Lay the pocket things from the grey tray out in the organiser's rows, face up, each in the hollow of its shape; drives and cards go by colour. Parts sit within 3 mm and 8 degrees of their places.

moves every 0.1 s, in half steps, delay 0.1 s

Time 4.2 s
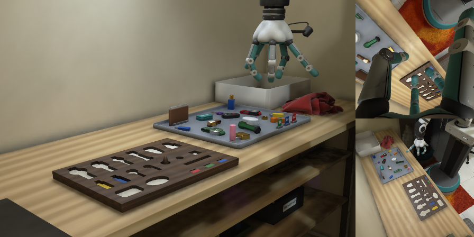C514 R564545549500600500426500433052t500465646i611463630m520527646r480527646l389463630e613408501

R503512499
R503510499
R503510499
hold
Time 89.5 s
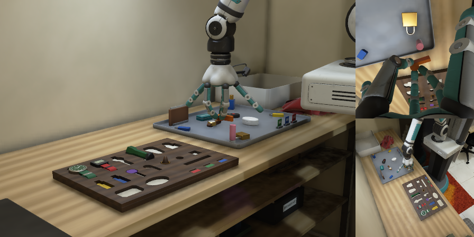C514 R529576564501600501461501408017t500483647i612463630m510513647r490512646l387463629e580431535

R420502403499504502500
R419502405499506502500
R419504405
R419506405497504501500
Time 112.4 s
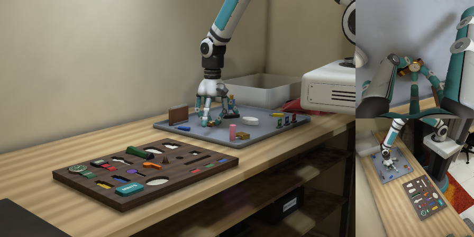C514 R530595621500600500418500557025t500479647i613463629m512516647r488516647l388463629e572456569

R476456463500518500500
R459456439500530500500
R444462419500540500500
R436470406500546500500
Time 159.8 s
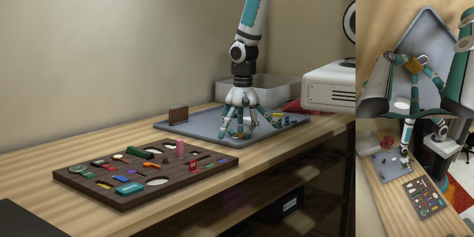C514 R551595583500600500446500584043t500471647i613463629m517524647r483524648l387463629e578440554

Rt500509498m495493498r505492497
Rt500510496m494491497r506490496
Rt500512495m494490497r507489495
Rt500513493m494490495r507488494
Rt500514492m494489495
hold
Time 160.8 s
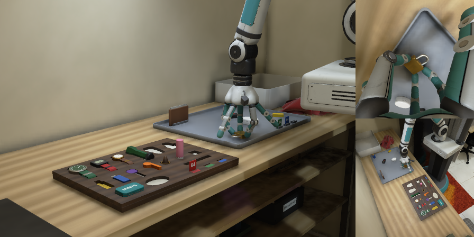C514 R550593583500600500449500586039t500472647i613463629m515522647r485522647l387463629e579440554

R432468455500550500500
R413476445500564500500
R406484440499570502500
R402492437499574502500
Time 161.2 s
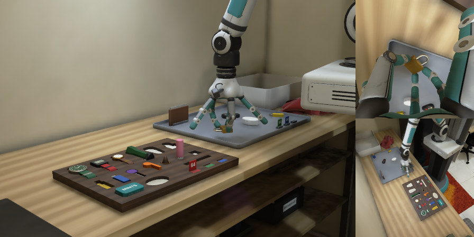C514 R534587573501600500485500599039t500472647i613463629m515522647r485522647l387463629e576437545

R399498434499576502500
R399502434499576502500
R402506437499574502500
R415508445499566502500
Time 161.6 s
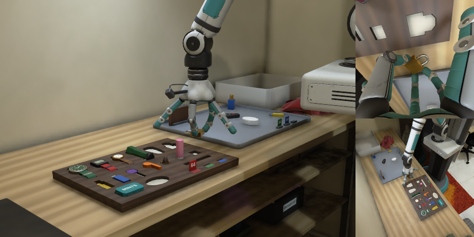C514 R512586559500600500540500592039t500472647i613463629m515522647r485522647l387463629e566440537

R431510455499554502500
R453512470499538502500
R472514483499524502500
R488512492499512502500
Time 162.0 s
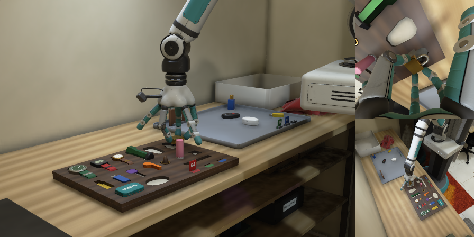C514 R498588551500600500569499572039t500472647i613463629m515522647r485522647l387463629e558446532

hold
hold
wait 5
R502502501
R502506501
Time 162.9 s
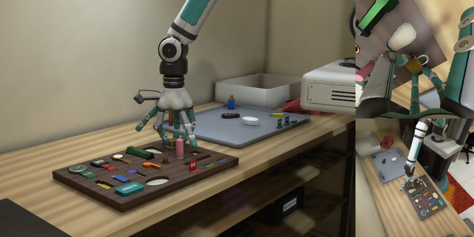C514 R497590550500600500572500570039t500472647i613463629m515522647r485522647l387463629e557447532

R502508501
R502508501
R502506501
hold
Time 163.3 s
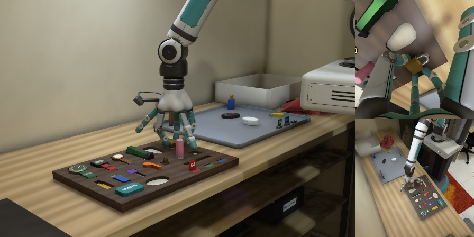C514 R497591550500600500572500570039t500472646i613463629m515522647r485522647l387463629e556448532

hold
hold
hold
hold
hold
hold
hold
R504504501
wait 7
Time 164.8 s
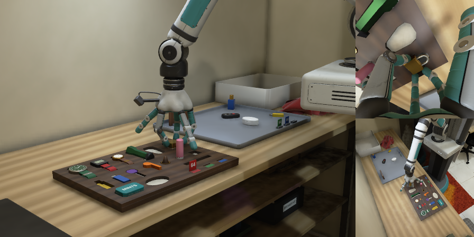C514 R497591550499600500571500570039t500472646i613463629m515522647r485523647l387463629e556448532

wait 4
R504498501
R504494501
hold
hold
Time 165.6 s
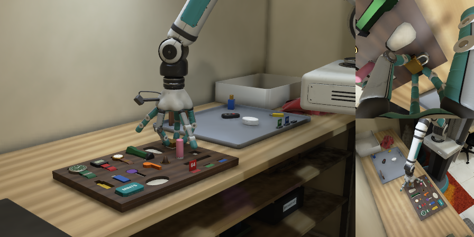C514 R497591550500600500571500570039t500472646i613463629m515522647r485522647l387463629e556447532

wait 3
R502502501
R502506501
R502506501
R502504501
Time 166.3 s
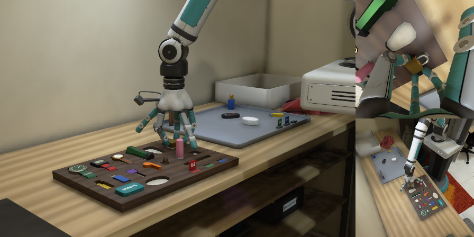C514 R497591550500600500572500570039t500472646i613463629m515522647r485522647l387463629e556448532

hold
hold
hold
Rt500501500m500499500r500499500
Rt500499500m500499500r500499500
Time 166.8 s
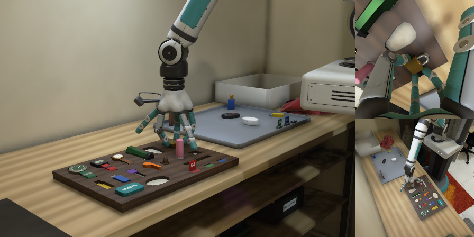C514 R497591550500600500572500570039t500472646i613463629m515523647r485522647l387463629e556448532

Rm500501500r500501500
hold
Rt500500499m501501499r499501499
hold
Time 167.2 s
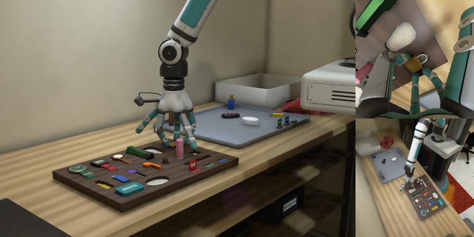C514 R497591550500600500572500570041t500470647i613463629m515524648r485523647l387463629e556448532

Rt500495500m504504500r496504500
Rt500495500m505506500r495505500
Rm504504499
R504500501t500500501m502501499r498501500
R508488507t500501500m501500500
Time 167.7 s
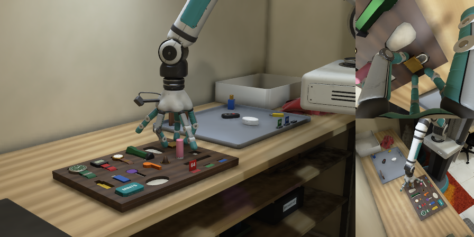C514 R497591550500600500572500570053t500465646i613463629m519528647r480528646l387463629e556448532

R516476516498498499500t500501500
R534470538
R554474559500498500500
R572480578500496500500
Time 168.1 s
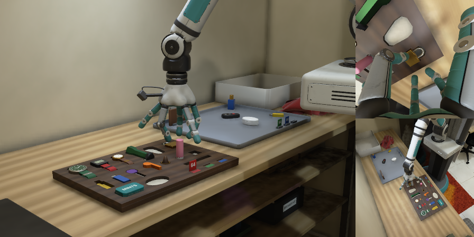C514 R501587554500600499571500571053t500466646i613463629m520528647r480527647l387463629e560445534

R581484589500494500500
R585490594
R585494594501496498500
R585496594503494499500
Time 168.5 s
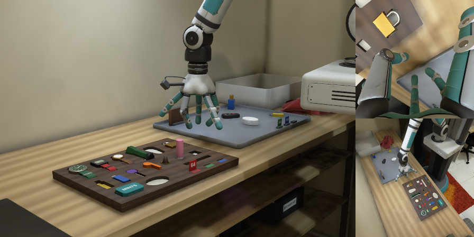C514 R517583572499600499569501573053t500466646i613463629m520528647r480527647l387463629e570440542

R585498594503494499500
R587500595500496500500
R585504594500496500500
R585506594501494498500
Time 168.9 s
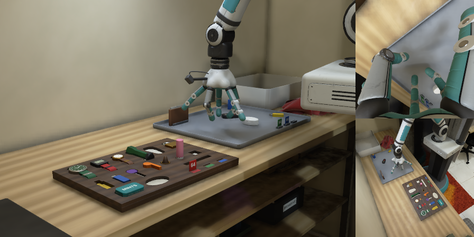C514 R535582592500600499566501575053t500466646i613463629m520528647r480527647l387463629e579439551

R584508592503494499500
R581510589503496499500
R574512583501496498500
R562514568501496498500
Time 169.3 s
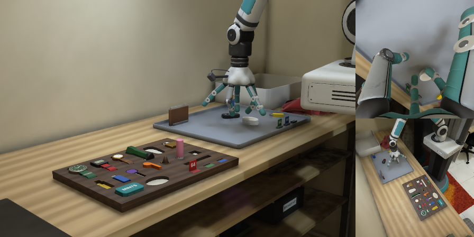C514 R553584612500600500563501578053t500466646i613463629m520528647r480527647l387463629e587441561

R550516554
R531518533502498501500
R517518518
hold
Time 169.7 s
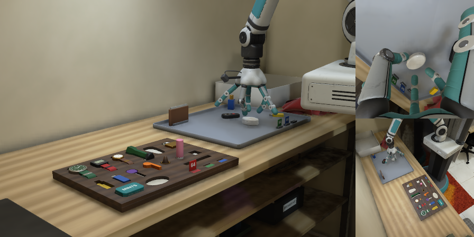C514 R564587624500600499561501579053t500466646i613463629m520528647r480527647l387463629e591445569

R502504501
hold
hold
hold
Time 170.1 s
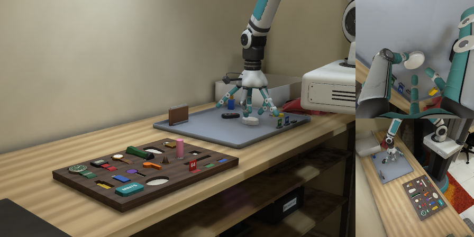C514 R565588625500600500561500579053t500466646i613463629m520528647r480527647l387463629e591446570

hold
R501500498
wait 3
R501504498500498500500
R501508498500496500500
R500510500500496500500
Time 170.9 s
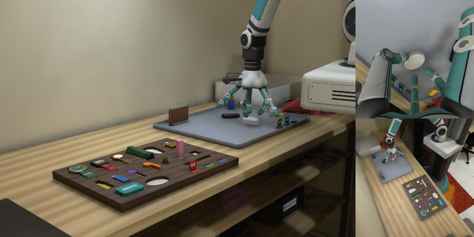C514 R565588625500600500560500580053t500466646i613463629m520528647r480527647l387463629e591446570

R500512500
R501512498
R501512498
R501512498
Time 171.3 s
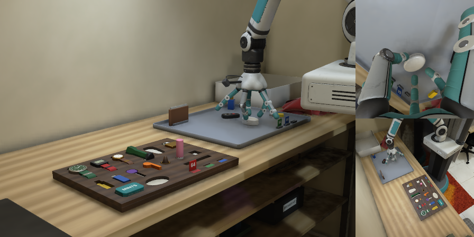C514 R565591625500600500559500581053t500466646i613463629m520528647r480527647l387463629e590447571

R503512499
R503512499
R501512498
R501510498
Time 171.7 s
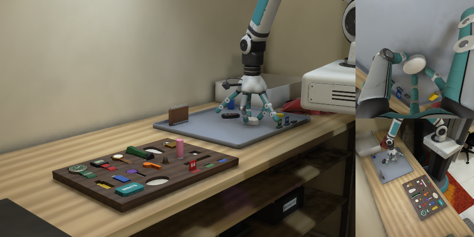C514 R565593625500600500559500581053t500466646i613463629m520528647r480527647l387463629e590448572

hold
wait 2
Rt500507500m495493500r505494500
hold
Rt500506500r504495500
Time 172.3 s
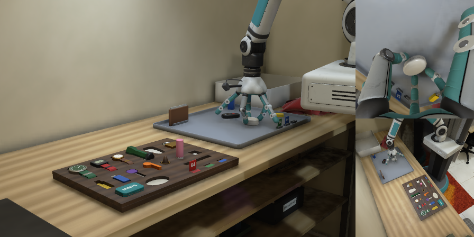C514 R565594625500600500559500581052t500466646i613463629m520528647r480527647l387463629e589449573

Rt500503500r502497500
Rt500505499m498496498r503496499
Rt500507499m497494497r504494498
Rt500509499m496493497r505493498
Rt500510498m495492497r505492497
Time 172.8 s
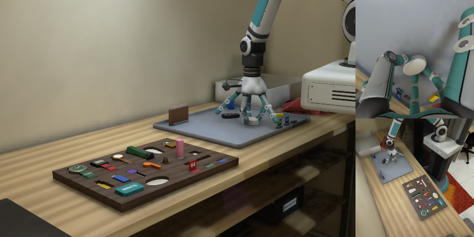C514 R565594625500600500559500581040t500472647i613463629m517523647r484523647l387463629e589449573

Rt500511495m494491496r505491496
Rt500511493r505490495
hold
hold
